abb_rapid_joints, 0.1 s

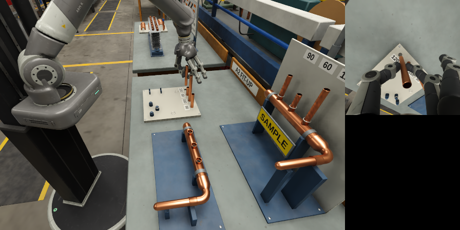R joints -46 38 -1 90 -22 59 60, 507 421 100, 9 -4 -100, 89 -45 10, 9, tips 0 -16 175, 30 101 174, 0 16 177, -30 101 174. Torso joints 736. Camera 597 -474 587, -14 74 -66, 98 18 -1
MoveAbsJ [-46.4,38.3,-1.0,89.8,-21.8,58.7,60.4], vmax, fine, tool0;
g_MoveTo 8.5;
Set_thumb [0.0,-15.7,175.0];
Set_index [30.3,100.7,173.6];
Set_middle [0.0,16.1,177.3];
Set_ring [-30.3,101.2,173.7];
Set_torso [736.5];

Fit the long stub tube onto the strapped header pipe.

MoveAbsJ [-45.8,34.0,-1.2,91.0,-22.6,62.4,58.0], vmax, fine, tool0;
g_MoveTo 0.0;
Set_thumb [0.0,10.9,160.0];
Set_index [30.3,96.3,175.2];
Set_middle [0.0,-25.5,151.8];
Set_ring [-30.3,98.2,175.5];
